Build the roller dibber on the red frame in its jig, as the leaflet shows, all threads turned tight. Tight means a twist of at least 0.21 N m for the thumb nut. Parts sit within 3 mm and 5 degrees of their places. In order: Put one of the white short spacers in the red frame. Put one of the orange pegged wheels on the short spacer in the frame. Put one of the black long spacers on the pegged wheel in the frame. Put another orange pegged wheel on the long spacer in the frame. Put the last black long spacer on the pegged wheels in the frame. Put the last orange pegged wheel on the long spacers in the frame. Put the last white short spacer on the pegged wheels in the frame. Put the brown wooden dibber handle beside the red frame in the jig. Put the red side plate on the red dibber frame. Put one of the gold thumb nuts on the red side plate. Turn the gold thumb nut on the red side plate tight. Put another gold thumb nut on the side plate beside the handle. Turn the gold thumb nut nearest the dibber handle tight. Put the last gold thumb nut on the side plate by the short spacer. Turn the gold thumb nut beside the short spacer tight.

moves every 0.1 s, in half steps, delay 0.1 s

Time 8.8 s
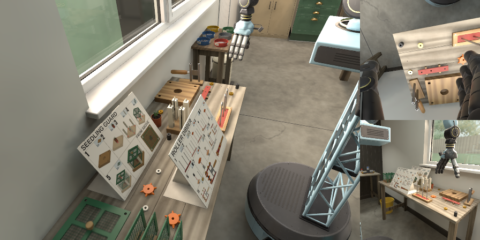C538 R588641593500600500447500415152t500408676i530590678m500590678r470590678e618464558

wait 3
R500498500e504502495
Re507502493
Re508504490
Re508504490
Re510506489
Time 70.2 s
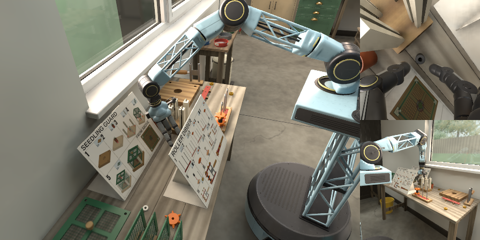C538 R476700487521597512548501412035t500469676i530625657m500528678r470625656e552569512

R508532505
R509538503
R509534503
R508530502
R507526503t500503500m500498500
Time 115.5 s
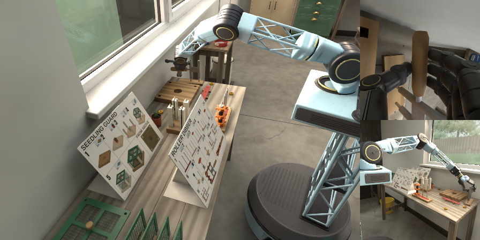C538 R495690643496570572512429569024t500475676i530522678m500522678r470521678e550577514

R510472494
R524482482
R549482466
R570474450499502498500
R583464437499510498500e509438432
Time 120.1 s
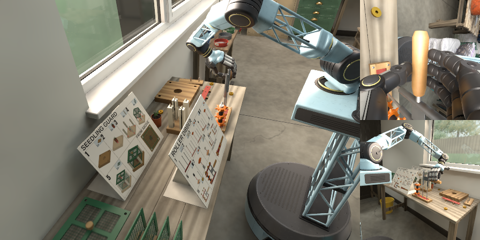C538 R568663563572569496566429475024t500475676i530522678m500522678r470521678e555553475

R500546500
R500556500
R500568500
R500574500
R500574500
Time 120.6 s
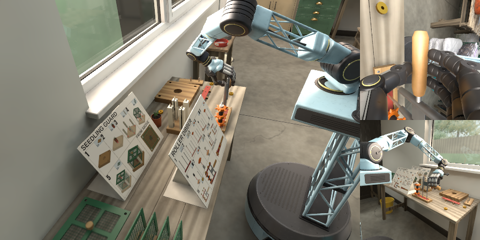C538 R568675563573569496566429475024t500475676i530522678m500522678r470521678e550562477

R501568502
R500562500
R500546500
R500528500t500516494i500491497m500491497r500492497
R500512500t500505498i500497499m500497499r500497499
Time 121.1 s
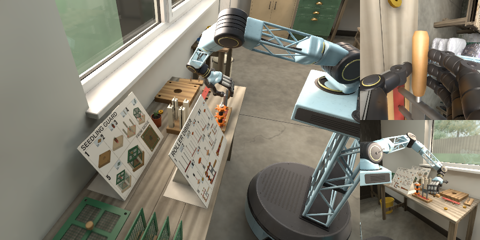C538 R568695563573569496566429475024t500475676i530522678m500522678r470521678e546574480

Rt500499500i500501500m500501500r500501500
R500500500
Ri500501500m500501500r500501500
Rt500499500i500501500m500501500r500501500
Rt500497500i500503500m500503500r500503500
Rt500493500i500508500m500507500r500507500
Rt500493500r500508500
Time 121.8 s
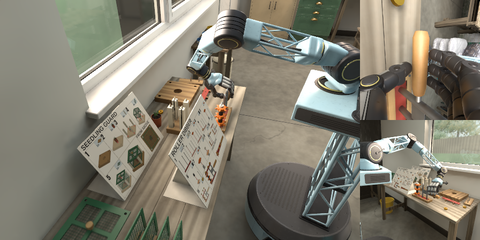C538 R568697563572569496566429475029t500473676i530524678m500525678r470523678e546575481

Rt500496500
hold
hold
hold
hold
R487488501
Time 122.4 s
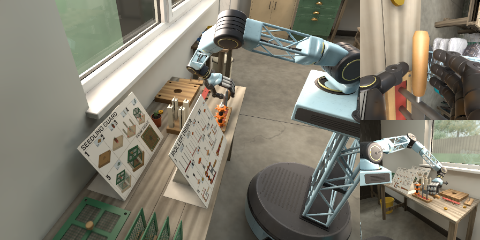C538 R568697563572569496566429475042t500466676i530532678m500531678r470532678e546575481

R476476503
R473474503
R479480501
R488490500
hold
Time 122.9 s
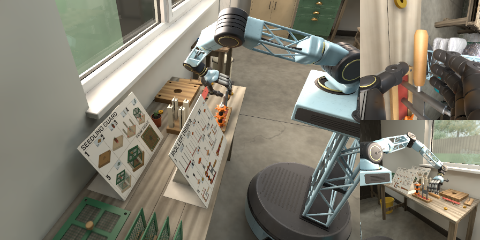C538 R563691563572569496566429475042t500466676i530532678m500531678r470532678e546573481

hold
hold
Rt500497501i500505501m500503500r500505501
Rt500483505i500520503m500517504r500521503
R500498500t500462505i500552501m500536504r500552501
Rt500448500i500579482m500549500r500579482
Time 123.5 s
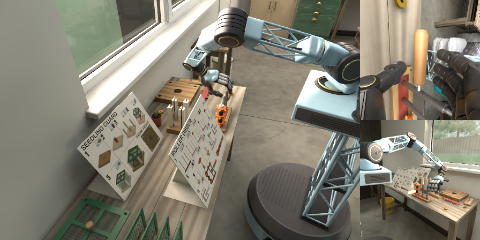C538 R563692563572569496566429475062t500457679i530545681m500542681r470546681e546573481

Rt500457496i500560482m500540496r500559482
Rt500473494i500532484m500524495r500533484
Rt500489496i500515489r500513491
Rt500496498i500511491r500510492
Rr500508494
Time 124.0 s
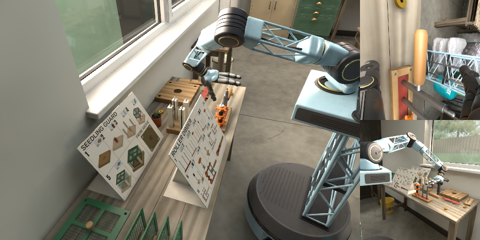C538 R563691563572569496566429475152t500408677i530619661m500590678r470618662e546573481

R491492501t500503499m500497500
R476478503t500506500i500501499m500493500
R461470506500500504500t500509499m500491499
R454468506500500507500t500510499m500490499
R453470509499500510500t500509499m500490499
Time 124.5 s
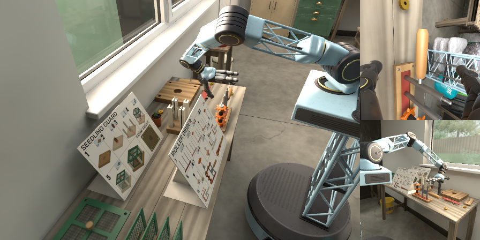C538 R557687564571570497568431475142t500416677i530625657m500581678r470625657e547571481

R452474510501500513500t500508500m500490500
R453480511502502518500t500506500m500490500
R450484515501502521500t500506499m500490500
R454488520502500525500t500507499m500489500
R454494525502500529500t500508499m500489500
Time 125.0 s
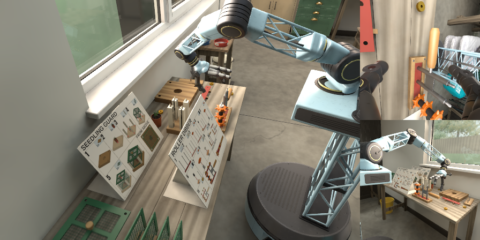C538 R543681567560580497577441474114t500427676i530625657m500565678r470625657e549565483

R459498529502502532500t500508500m500489500
R468504535503502534500t500508500m500489500
R479510542505502537500t500509500m500489500
R489514545505502537500t500509500m500489500
R499516550505504537500t500510500m500489500
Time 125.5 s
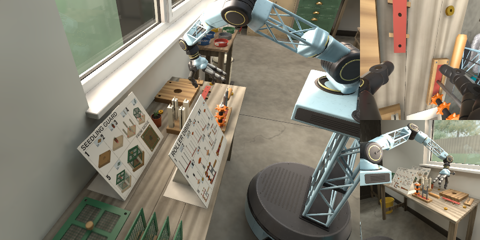C538 R534683576533594498590468472086t500439676i530625657m500548678r470625657e554555490

R509520551505504534500t500509500m500488500
R517522549505502530500t500509500m500495500
R519524547506502527500t500510500m500495500
R520526546505504526500t500511500m500496500
R524526544503504524500t500512500
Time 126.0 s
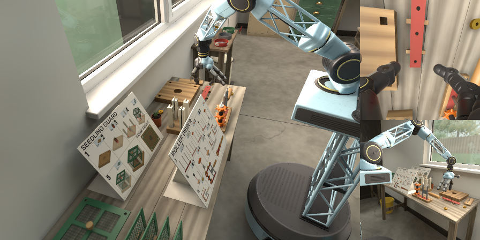C538 R535689589506600501595494469060t500452676i530625657m500536678r470625657e562546504

R523530540504502521500t500503500m500499500
R519534533504502517500t500505499i500497502m500490498r500498502
R512538523503502512500t500501500i500500501m500499500r500499500
R505542511t500505500
R499534503i500502499m500504501r500501499
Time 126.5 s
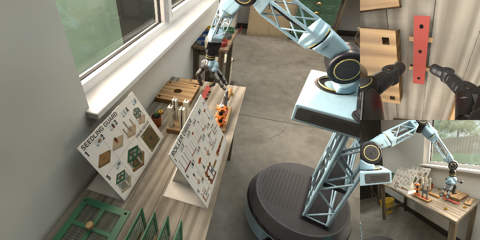C538 R539698598491600503594509467046t500460675i530623658m500530677r470622659e568544520

R497516499t500502500m500498500
Rt500508498i500494505m500486496r500501499
Rt500500501i500499500m500501500r500503497
Rt500500501i500501499r500504496
R500514500r500505496
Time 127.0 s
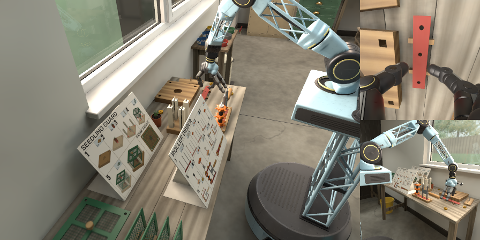C538 R539702598491600504594510467038t500465675i530622659m500527677r470620661e568546522

R498536501m500504501
R497550502
R495548503
R496534500t500504500m500497500
R497518499t500508500m500493500
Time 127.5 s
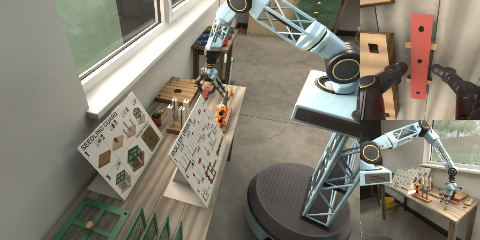C538 R538711598491600503594509467045t500464676i530625657m500533678r470624657e565552525

Rt500506500m500495500
Rt500506500m500495500
Rt500502500m500495500
Rt500503499m500495499r500499500
Rt500508497i500494505m500488496r500496503
Rt500513496i500493506m500481493r500493506
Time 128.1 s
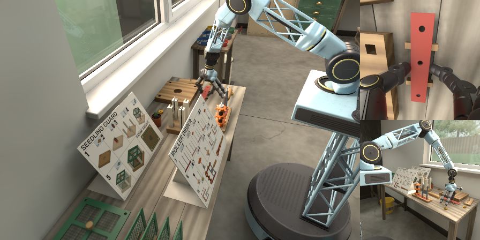C538 R538713598491600504594510467033t500471676i530625657m500527679r470624658e565554526

R500498500t500514495i500492506m500480492r500492506
R500490500t500514496i500492506m500479493r500492506
R502478499i500492506r500492506
R503458498i500492505r500492505
R504436495i500492505r500492505
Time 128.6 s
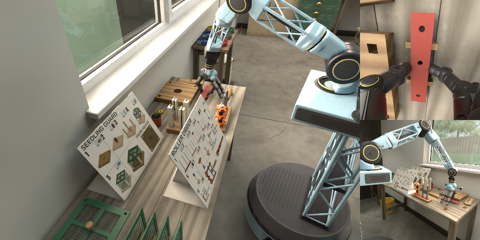C538 R538711598491600504594510467030t500472676i530613666m500526678r470613666e565552526

R502420489i500492505r500492505
R499418479i500492505r500492505
R496420472i500492505r500492504
R492422462i500494503r500493504
R490424452r500494503
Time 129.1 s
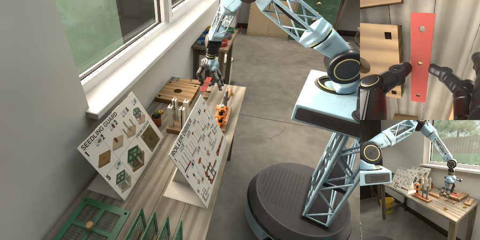C538 R538692594491599504594510467030t500472676i530601674m500526678r470600674e570539516

R485426443
R483430430i500497501
R485434422
R489440417
R494448413
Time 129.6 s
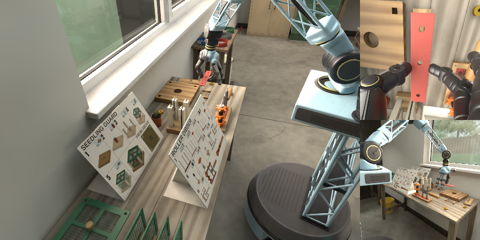C538 R535674580491599504594510467030t500472676i530596676m500526678r470595676e577524498

R501458409
R510464408
R519470407
R529476408499502498500
R539486409
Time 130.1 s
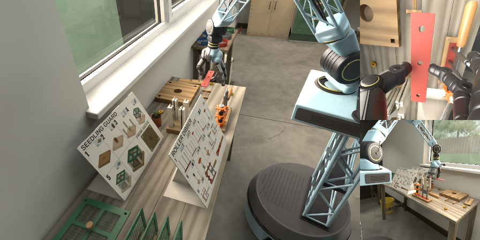C538 R537662553490599504594510467030t500472676i530595676m500526678r470595676e588512480

R548494412
R546504423
R539516439
R526528462
R514534484
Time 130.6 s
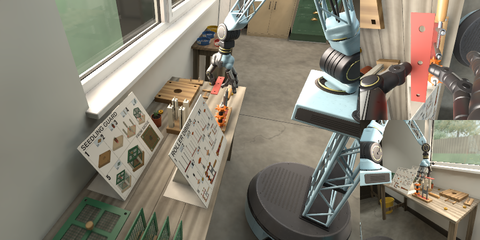C538 R548662532491599504594510466030t500472676i530595676m500526678r470595676e600504470

R505528497
R502514499
hold
hold
hold
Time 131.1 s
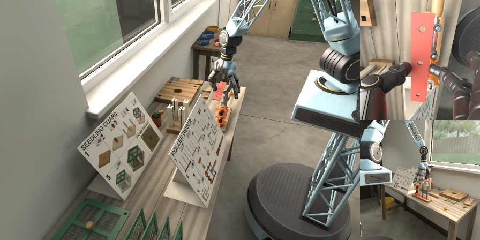C538 R550667530491600504594510466030t500472676i530595676m500526678r470595676e597506472

R517502494499500503500
R535506487500500504500
R536512489
R523518492499500503500
R511522495
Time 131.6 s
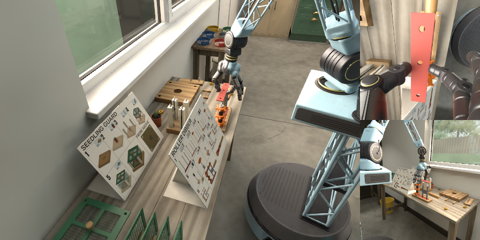C538 R555669528489599504593512466030t500472676i530595676m500526678r470595676e600503474

R504518500
R503516501
R500516500
R500516500
R500514500
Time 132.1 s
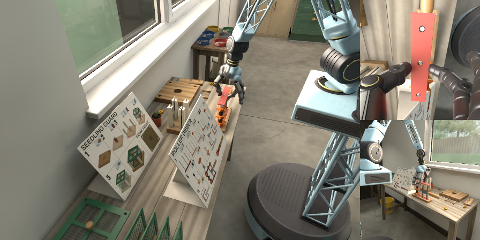C538 R557675528489599504593512466030t500472676i530595676m500526678r470595676e598505478

R500508500
hold
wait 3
R501500502
R502500503
R499500503
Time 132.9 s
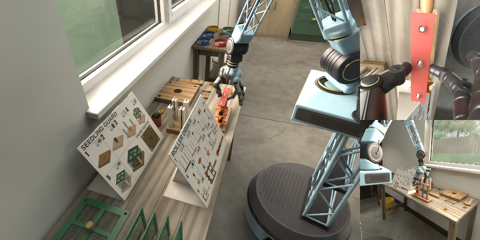C538 R557676528489599503593512467030t500472676i530595676m500526678r470595676e597506479

hold
R497500499
R498500497
hold
R501502497
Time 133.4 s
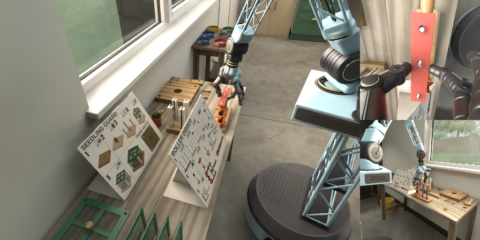C538 R557676528489599503593512466030t500472676i530595676m500526678r470595676e596506479

R503502498
hold
R503502501
R502502503
hold
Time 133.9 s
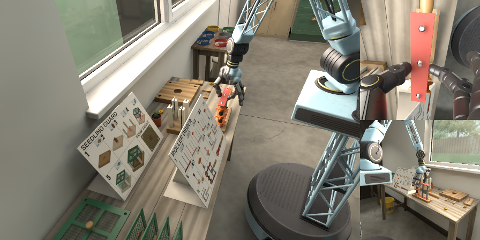C538 R557676527488599503593512466030t500472676i530595676m500526678r470595676e597506479

R499500503t500512496m500482493
R498504501m500488496
Rt500507498m500491497
R500504500t500505499m500494498
Rt500504500m500495499
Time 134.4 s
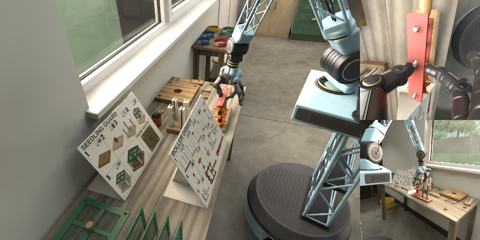C538 R557676528488599504593512466017t500478674i530595676m500518676r470595676e597506480

Rt500503500m500496500
Rt500502500i500501500m500497500r500501499
Rt500501500i500504498m500498500r500504498
Rt500499501i500509496m500500499r500509495
R500502500i500512493m500501500r500512494
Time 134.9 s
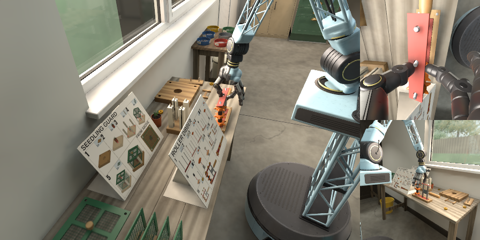C538 R557676528488599504593512466018t500479675i530596676m500520677r470596676e597506480

R501500502t500498501i500513493r500513493
R499500503i500511493r500511493
R497502502i500509494r500509494
R497502499i500506495r500507495
R498502497i500505496r500506496
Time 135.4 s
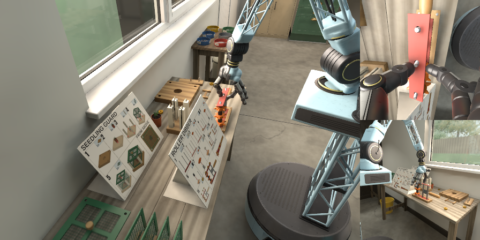C538 R557676528488599503593512467020t500478675i530612667m500521678r470612667e597506480

R500502496i500504497r500504497
R501502497i500504497r500503498
R503502498r500503497
R503502498
R503502501i500501499
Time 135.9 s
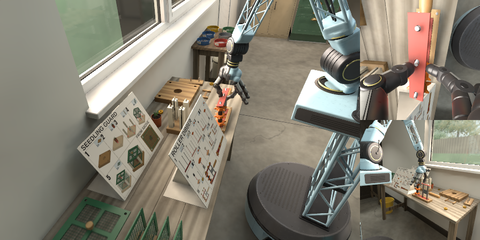C538 R557676527488599504593512466020t500478675i530620661m500522678r470620661e597506479

R502502503i500501499r500500499
R500502504i500501499
R498504504
R497504502r500501500
R497506499
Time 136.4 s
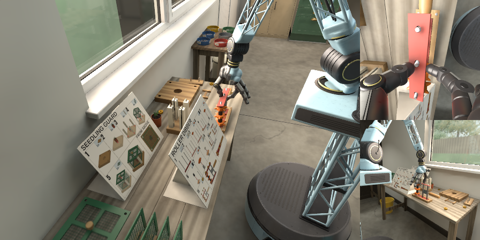C538 R557676528488599503593512467021t500478675i530621660m500522678r470621659e597506480

R499506498
hold
hold
R500508500t500497501i500501499m500501500
Rt500493501i500502499m500505500r500501499
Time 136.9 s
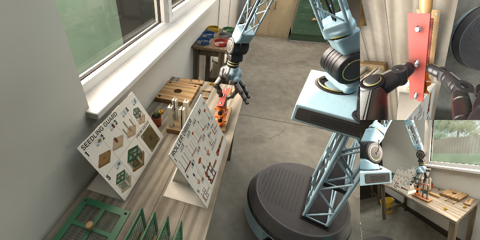C538 R557676528488599504593512466021t500478675i530621660m500522678r470622659e597506480

Rt500488501i500503498m500510500r500502498
Rt500487501i500502498m500510500r500503498
Rt500488501
Rt500490501i500501499
Rt500492501i500503497
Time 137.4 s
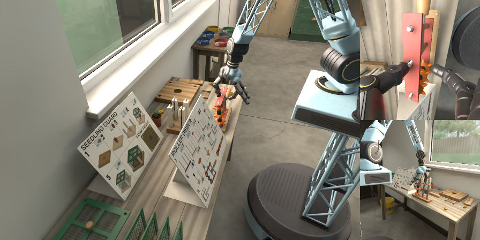C538 R557677528488599504593513466043t500466675i530621660m500533678r470625657e597506480

Rt500494501
Ri500504496
Rt500498501
Rt500500501
Rt500501501
